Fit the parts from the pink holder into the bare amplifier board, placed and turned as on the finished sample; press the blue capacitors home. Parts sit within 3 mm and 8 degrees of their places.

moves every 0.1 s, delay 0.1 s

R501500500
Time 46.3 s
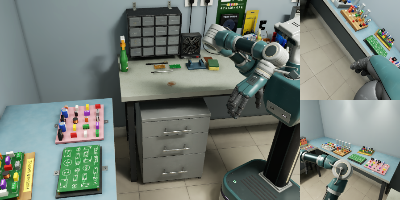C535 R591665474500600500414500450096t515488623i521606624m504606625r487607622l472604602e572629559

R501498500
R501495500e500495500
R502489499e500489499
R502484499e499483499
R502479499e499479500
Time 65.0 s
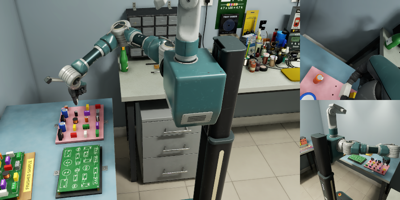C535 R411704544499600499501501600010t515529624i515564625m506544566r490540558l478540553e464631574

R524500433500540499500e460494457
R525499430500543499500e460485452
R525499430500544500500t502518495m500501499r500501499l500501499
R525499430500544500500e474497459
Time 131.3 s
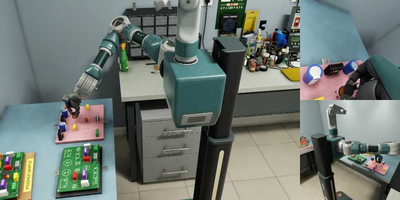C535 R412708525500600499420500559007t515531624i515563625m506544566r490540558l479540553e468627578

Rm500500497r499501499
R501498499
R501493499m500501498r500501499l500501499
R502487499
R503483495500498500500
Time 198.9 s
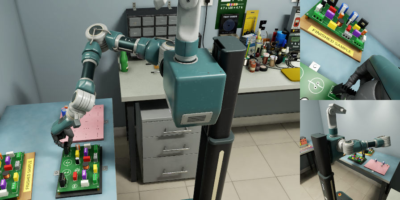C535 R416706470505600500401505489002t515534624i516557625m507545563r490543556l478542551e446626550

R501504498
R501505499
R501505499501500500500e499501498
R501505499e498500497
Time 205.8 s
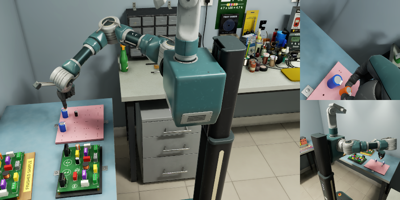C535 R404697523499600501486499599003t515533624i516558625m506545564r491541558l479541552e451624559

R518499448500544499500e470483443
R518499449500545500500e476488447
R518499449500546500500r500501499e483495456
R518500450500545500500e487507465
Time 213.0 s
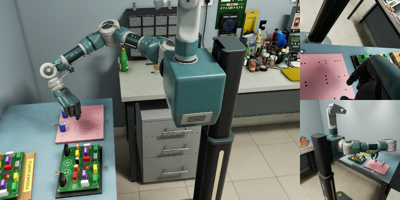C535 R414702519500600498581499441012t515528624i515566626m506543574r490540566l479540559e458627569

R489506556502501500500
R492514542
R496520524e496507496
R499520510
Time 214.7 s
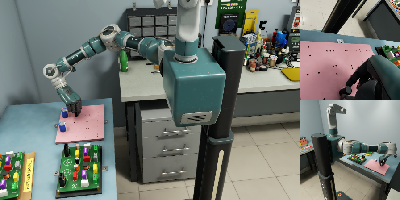C535 R410715538500600499580500441005t515532625i515560626m506544574r490540566l479540559e458633568

Rt501510496i502489496m500500498r500500498l500500499
Rt502517494i503484493m501500497r500500497l500500497
R501495499t502518493i503483493l501500497
R501486499t502519494i503482493m500500497r500500497
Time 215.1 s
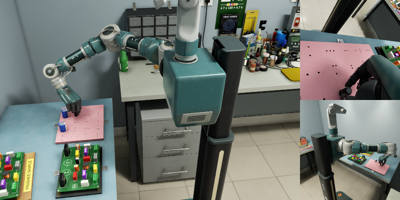C535 R410715538500600499580500441003t515533624i517558626m506544572r490540564l478540557e458633568

R501475497m500500497r500500497l501501498
R502466492500498500500m500500497l500500498
R505465479500492500500m500500497r500500497l500500498
R508471462500485500500m500500497l500500498
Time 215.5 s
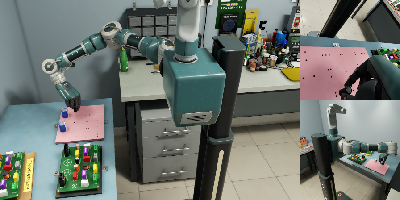C535 R410705536499600499582500442002t515534624i518558626m506544569r490540561l479540555e460628570

R511481444500478499500t503518494m500500497r500500497l500501498
R513491432500473499500e474492467
R515497425500470499500m500500497r500501498l500501498
R516499423500469500500
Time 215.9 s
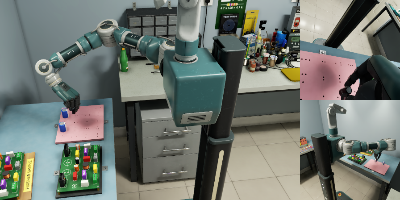C535 R414699514500600499596500471002t515534624i518558626m506544565r491540558l479541552e450625558

R517499423499469500500
R517500424499469499500t504518494m500501499r499501499l500501499
R516500424499469499500
R516500424499469500500e481501428
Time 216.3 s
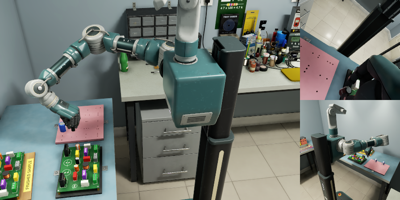C535 R421699484501600499599499514003t515534624i518558626m506544563r490541557l478542551e440626534

R516499424499469500500r500502499
R516499424500469500500
R516500425500470500500
R516500427500471500500
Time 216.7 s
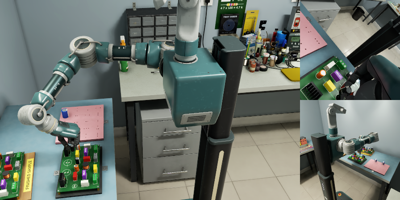C535 R427699453502600500584498554003t516534624i518558626m506545563r490543556l478542550e437627503

R514506437500475500500
R512516452500480500500e516534448
R508523471500487500500e513541468
R504524488e509534485
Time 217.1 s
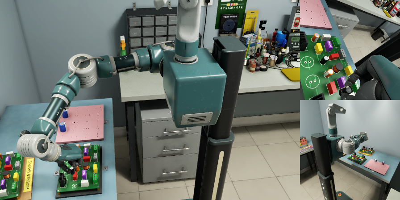C535 R432701432502600501564498577003t516534624i518558626m506545563r490543556l478542550e442632483

R501516497
hold
R501502500
hold
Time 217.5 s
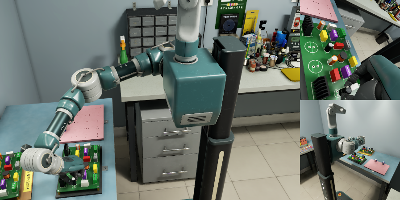C535 R433708428503600501560498580003t516534624i518558626m506545563r490543556l478542550e444641479

Rt504518494
hold
hold
R501500501
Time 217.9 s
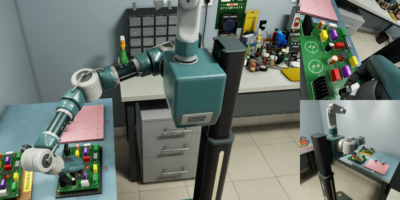C535 R433708428503600500560498580003t516533624i518558626m506545563r490543556l478542550e444641479

hold
R501500501
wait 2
R501500501
R500502501500502500500
R500503501
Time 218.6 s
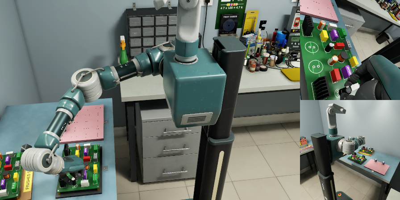C535 R433708429503600500560498580003t517533624i518558626m506545563r490543556l478542550e444641480

R500505501501502500500
R501506500
R501506500
R501500500
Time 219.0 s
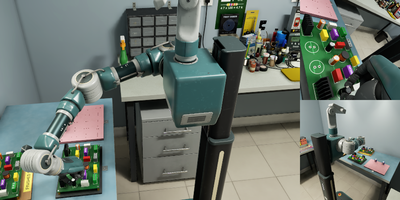C535 R432710429503600501562497578003t517534624i518558626m506545563r490543556l478542550e444643479

hold
hold
hold
hold
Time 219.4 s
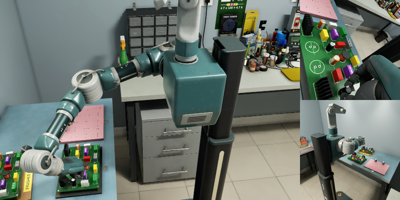C535 R432710429503600501562497578003t517534624i518558626m506545563r490543556l478542550e444643479

hold
Rt504518494
R501499499500498500500
R502498499500495499500
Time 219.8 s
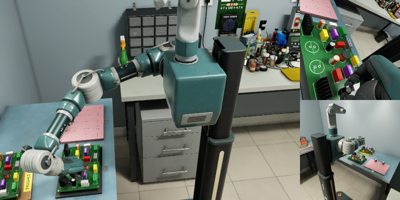C535 R432710429503600501562497579003t517533624i518558626m506545563r490543556l478542550e444643479

R502499499501495499500
R502501500
R501504500e503508500
R501506500e503511501
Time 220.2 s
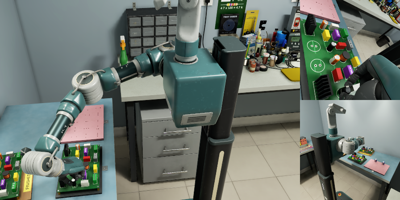C535 R433710429504600502558496581003t519533624i518558626m506545563r490543556l478542550e445643478

R501500500e501501499
R501499500
hold
hold
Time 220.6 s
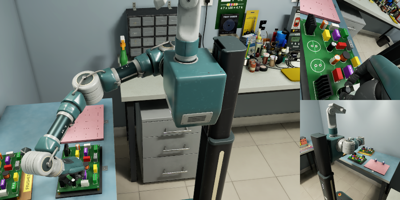C535 R433710429504600502558496581003t519534624i517559626m506545563r490543556l478542550e445643478

hold
Rt500517494
hold
R501499500499495500500
R501498500499488499500
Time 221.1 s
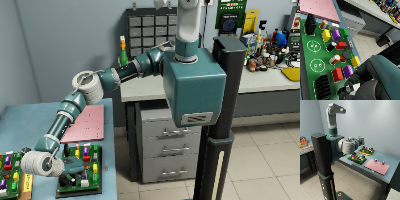C535 R433710429504600502558496582003t518534624i517559626m506545563r490543556l478542550e445643478

R502499500499487499500
R502501500
R501504500e502508500
R501506500e503512501
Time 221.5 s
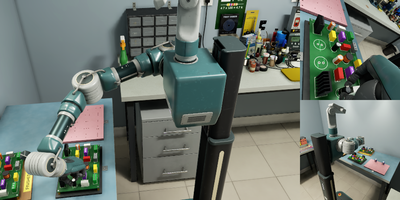C535 R433710429504600501546497589003t518534624i517559626m506545563r490543556l478542550e445642478

R501505501
hold
R501500500
hold
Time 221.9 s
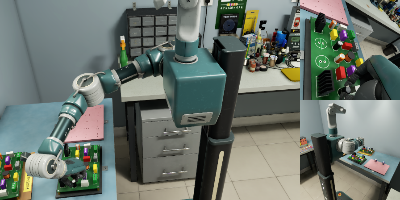C535 R433712429504600501547497588003t518534624i517559626m506545563r490543556l478542550e445645478

hold
Rt500509498i500490497
Rt500499500i500499500
Ri500501500
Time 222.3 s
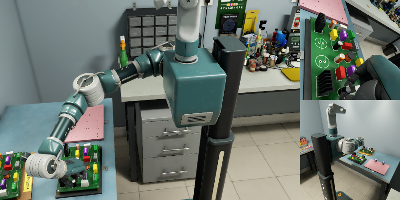C535 R433712429504600501547497588003t518533624i517559626m506545563r490543556l478542550e445645478

Rt500499500i501501500
Rt500499500i500502500
Rt500498500i500503500
Rt499495499i499506499m500499504r500498504l500498503
Rt498496499i498504499m500498507l500499503
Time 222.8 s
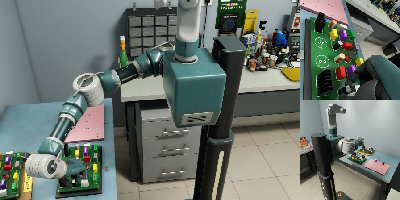C535 R433712428504600501547497588008t518530625i517562626m506545563r490543556l478542550e445645478

Rt498499500m500498508r500498507l501498506
Rm500500503l500499503
R501495500t499501500m500500502l501498503
R501486500m500500502r500500502l501499503
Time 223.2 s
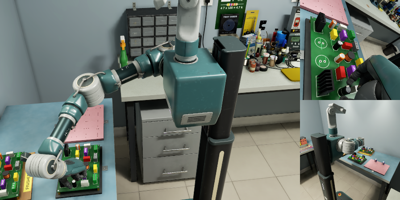C535 R433712428504600501547497588011t516528624i515566625m507543570r490541563l478540556e445645478

R500476502t499494500i500505500m500500502r500500502
R499470507500501500500t500492500i500507500m500500502r500500502l500500502e492477508
R494473519500505500500t500493500m500501502e489477521
R489484536500509501500r500500501l500500501e486483538
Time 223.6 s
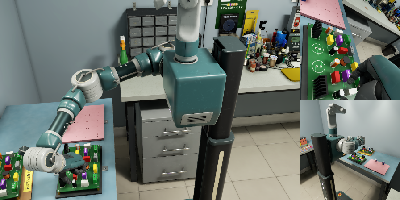C535 R432704429504600501547497588017t515524624i515570625m507543572r490541565l479539559e444640480

R483494554500513501500e485481553
R480498567500516501500e486475559
R477498573500519500500e491478565
R478499575500519500500
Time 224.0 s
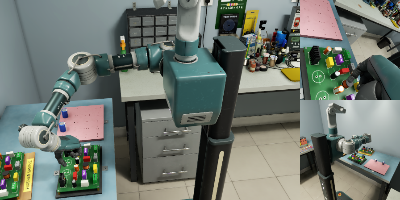C535 R425700452503600501563498577022t515520624i515573625m507543574r490541566l479539560e437629506

R477500574500519501500
R477499574500518501500
R478500573500518501500
R478500574501518501500
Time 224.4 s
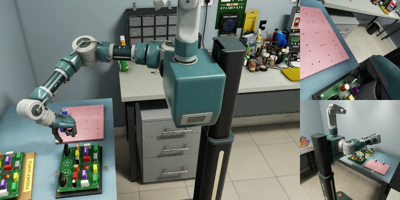C535 R415700482502600499581499558022t515520624i515573625m507543574r490541566l479539560e439628531

R478500574501518501500
R478499574501518501500
R479499572501518501500
R479499570501518501500
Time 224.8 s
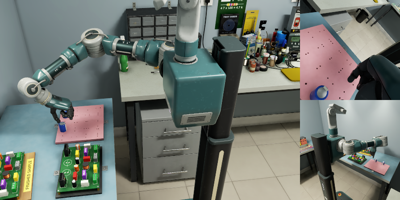C535 R406700508501600499592500539022t515520624i515573625m507543574r490541566l479539560e443628544

R482503560501515501500
R487510546501512501500e499498500
R493516528501507501500e497500494
R496516512501503501500e496507492
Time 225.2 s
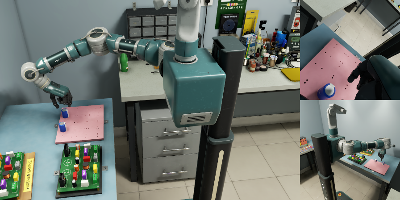C535 R398702533500600499598500518022t515520624i515573625m507543574r490541566l479539560e446629551

R500514503e497512494
R501507499
hold
hold
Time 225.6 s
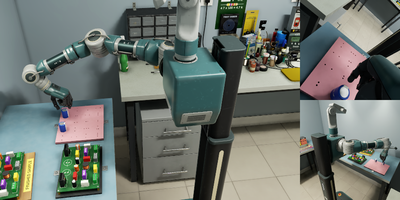C535 R397707537500600500599500515022t515520624i515573625m507543574r490541566l479539560e445631549

hold
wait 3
R502498498
hold
hold
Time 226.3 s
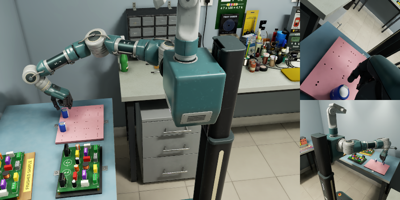C535 R397707536500600500599500515022t515520624i515573625m507543574r490541566l479539560e445631549

hold
R501504500
R501509500500501500500
R501511500
R501510499t500503500i500498500
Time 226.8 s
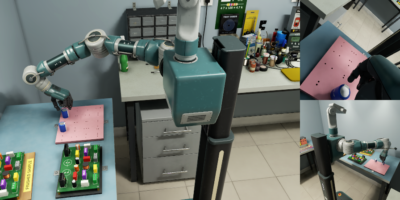C535 R397710536500600500599500515022t515520624i515573625m507543574r490541566l479539560e445633548

R501507499t500505500i500495500
R501504499
Rt500504500i500495500
Rt500504500i500495500
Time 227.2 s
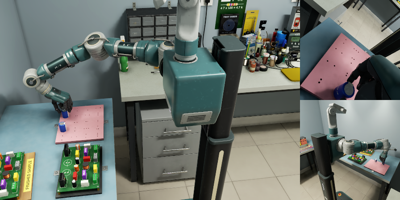C535 R396712536500600500599500514017t515524624i515569625m507543574r490541566l479539560e445634547

Rt499500500i499500500
Rt501512497i502486496m500500499r500500499l500501499
Rt502527491i504473490m500500497r500500497l501500498
R502495499t504537484i506464483l501500497
R502487499m500500497r500500497l501500497
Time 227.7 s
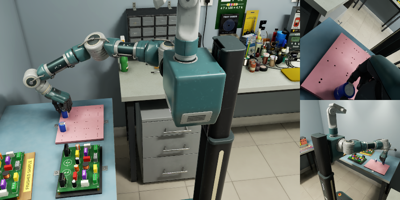C535 R396713536500600500599500514012t515527624i515566625m507544572r490541564l479539558e445634547

R502475497t504537484i507464483m500500497r500500497
R503465493t503530488i504470487m500500497r500500497l500500498
R506462481t503522493i503477492m500500497r500500497l500500498
R510465465t502516496i502483495m500500497r500500497l500500498
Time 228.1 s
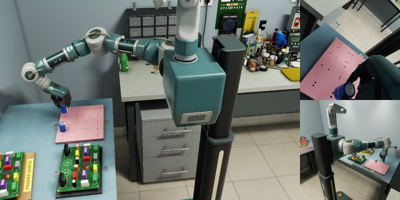C535 R397702535500600500599500515012t515528624i517566625m507544568r490540561l479539555e445629550

R514475450m500500497l500501498
R518487438t502517495m500500497r500501497l500501498
R519496432e491496479
R520499431m500501498l500501499e489498474
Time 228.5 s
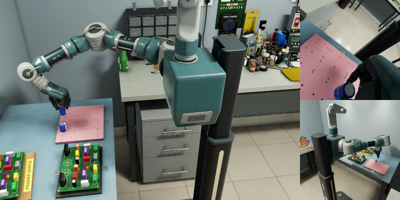C535 R403694514500600500599500515013t515527624i516566625m507544564r490541558l479540552e445624548

R520499431t503521494i503479493r499501499l500501499e488500470
R520500431t503525492i504475491e488502466
R520500431t502524492i503476491m500501499r499501499l500501499
R520500431499500500500t503525492i503475491r500502499
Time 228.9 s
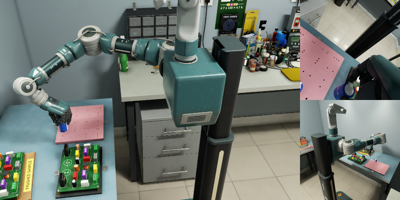C535 R412694484500600501599500515013t515528624i517566625m507545563r490542556l478541551e439623533

R519501435t503528489i503471488
R517504442t503527490i504473489
R513512457t503529489i502472488
R508522474t503521493i502479492
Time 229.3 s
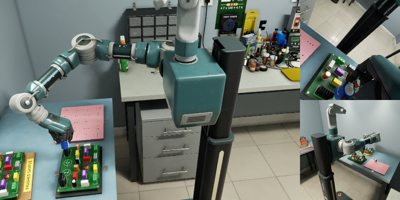C535 R419696461500600500599500515013t515528624i516566625m507545562r490544556l478542551e437626518

R504527488t503519495i502481494
R502524496t505516495i496482494
R501516499t505517495i500482494
R501508500i501483495
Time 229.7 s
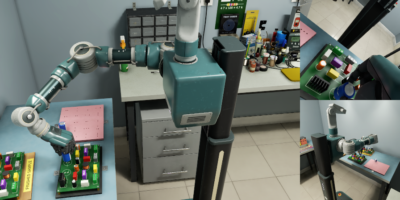C535 R419705458500600500599500515013t516527624i515566625m507545562r490544556l478542551e437631514

Rt501518495
hold
hold
R501499499500499500500
R501500499499494500500t499517495
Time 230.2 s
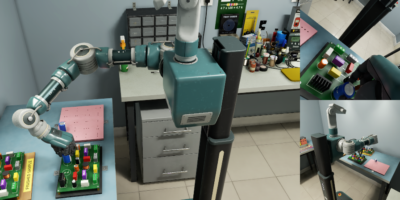C535 R419706458500600500599500515013t518527624i515566625m507545562r490544556l478542551e437632514

R502501498499488500500
R502503498500490500500
R502505498
R501505499
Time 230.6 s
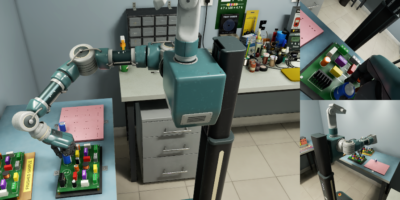C535 R419707457500600499597500526013t517527624i515567625m507545562r490544556l478542551e437632512

R501504500
R501504500500500500500t500521493i504478492
Rt500524492i505474491
R501500499t501529489i506470488
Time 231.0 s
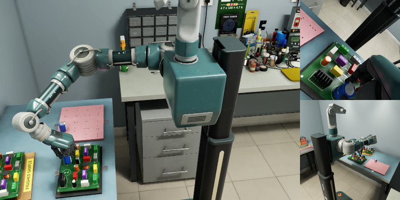C535 R419707457500600499597500526013t517528624i515566625m507545562r490544556l478542551e437633511

Rt501530488i505470487
hold
hold
hold
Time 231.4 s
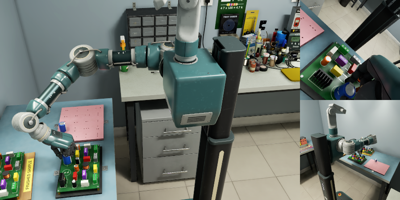C535 R419707457501600499597500526012t516528624i515566625m507545562r490544556l478542551e437633511

hold
R501500500500501500500t503534486i507465484
R501499502499505500500t503536484i507463482
R500498502499508500500i507464483
R500500502499506500500t502528489i505471488
R501503499500503500500t501523492i503476491
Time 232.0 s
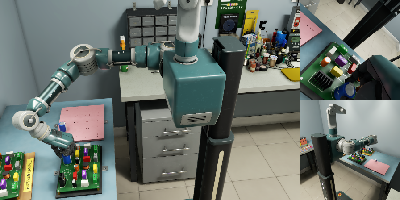C535 R419707458501600498598500520012t515528624i515566625m507545562r490544556l478542551e437633514

R501505499t501520494i502478493
R501505499t502523492i503476491
R501504500t502527490i505472489
R501500500t503531488i506469487
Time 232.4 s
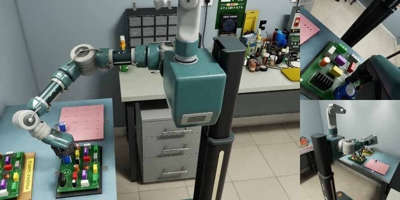C535 R419708458501600498598500518013t515528624i515566625m507545562r490544556l478542551e437633514

Rt503531488i506468486
R501500499
Ri506468486
hold
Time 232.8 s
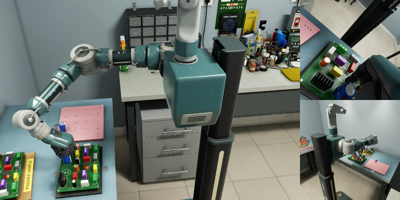C535 R419707458501600498598500518013t515528624i515566625m507545562r490544556l478542551e437633514

hold
R501504500t503535485i506465483
R501509500500501500500t504536484i507464482
R501512500
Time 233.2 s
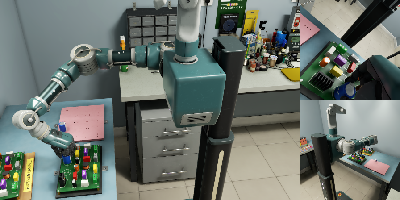C535 R419708458501600498598500518012t515528624i516566625m507545562r490544556l478542551e437633514

R501514500
R501514500
R501514500
R501512500
